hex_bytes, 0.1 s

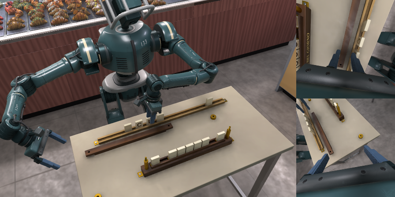R -375 798 565, 65 76 3, 4 0 -100, 110. L -16 865 806, -11 99 -6, -38 1 93, 34. Base. Camera 1834, -2 67 74, 100 3 0

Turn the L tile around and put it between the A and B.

8008008008008008000007C68B983C8087927FCB0B800800800
